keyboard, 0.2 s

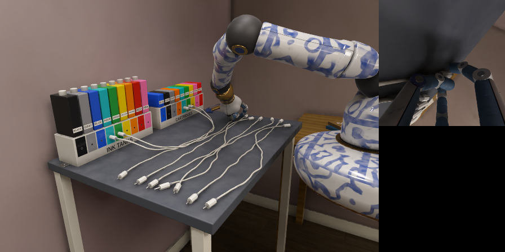R 194 344 1170, 34 69 63, 33 -72 61, 24, tips 0 14 125, 20 12 147, -20 12 147. Base. Camera 352, -1 31 95, 100 4 0

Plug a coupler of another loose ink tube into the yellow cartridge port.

> x2 thumb 0 0 1
